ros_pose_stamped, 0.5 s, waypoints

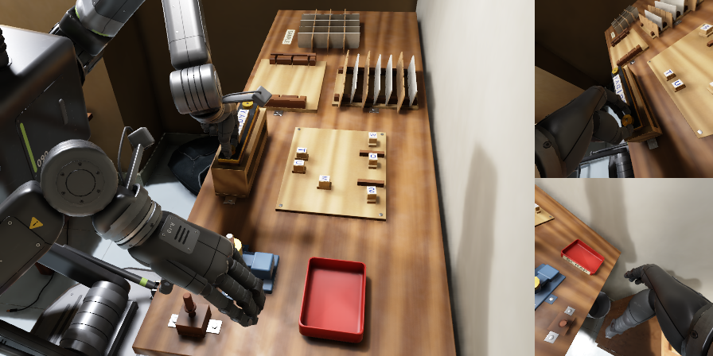R 504 -296 992, 0 0 -100, 100 0 0, 96, tips 15 -12 123, 21 106 124, 4 106 125, -13 107 122, -28 104 102. L 416 100 913, 0 0 -100, 11 -99 0, 17, tips 16 -30 124, 23 -61 125, 6 -61 124, -10 -40 64, -21 -39 58. Base. Camera 668 -618 1480, -18 73 -66, 98 19 -6
right_pose: {position: {x: 0.5039, y: -0.2963, z: 0.9917}, orientation: {x: -0.707, y: -0.707, z: 0.001, w: 0.001}}
right_gripper: {position: 0.0960}
right_thumb: {thumb_x: 0.0149, thumb_y: -0.0120, thumb_z: 0.1231}
right_index: {index_x: 0.0211, index_y: 0.1056, index_z: 0.1242}
right_middle: {middle_x: 0.0039, middle_y: 0.1063, middle_z: 0.1253}
right_ring: {ring_x: -0.0125, ring_y: 0.1067, ring_z: 0.1216}
right_little: {little_x: -0.0281, little_y: 0.1044, little_z: 0.1022}
left_pose: {position: {x: 0.4164, y: 0.1002, z: 0.9129}, orientation: {x: -0.998, y: -0.055, z: 0.002, w: 0.002}}
left_gripper: {position: 0.0167}
left_thumb: {thumb_x: 0.0156, thumb_y: -0.0296, thumb_z: 0.1240}
left_index: {index_x: 0.0234, index_y: -0.0614, index_z: 0.1249}
left_middle: {middle_x: 0.0058, middle_y: -0.0611, middle_z: 0.1244}
left_ring: {ring_x: -0.0100, ring_y: -0.0402, ring_z: 0.0643}
left_little: {little_x: -0.0212, little_y: -0.0394, little_z: 0.0580}
base: {forward: 0.0000, left: 0.0000, turn_left: 0.000}

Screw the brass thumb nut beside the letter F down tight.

right_pose: {position: {x: 0.5032, y: -0.2961, z: 0.9926}, orientation: {x: -0.707, y: -0.707, z: 0.001, w: 0.000}}
left_pose: {position: {x: 0.4166, y: 0.0999, z: 0.9125}, orientation: {x: -0.876, y: 0.482, z: 0.000, w: -0.003}}
left_gripper: {position: 0.0006}
left_thumb: {thumb_x: 0.0168, thumb_y: -0.0557, thumb_z: 0.1148}
left_index: {index_x: 0.0214, index_y: -0.0494, index_z: 0.1209}
left_middle: {middle_x: 0.0058, middle_y: -0.0501, middle_z: 0.1195}
left_ring: {ring_x: -0.0099, ring_y: -0.0401, ring_z: 0.0588}
left_little: {little_x: -0.0210, little_y: -0.0397, little_z: 0.0538}
base: {forward: 0.0001, left: 0.0001, turn_left: 0.000}
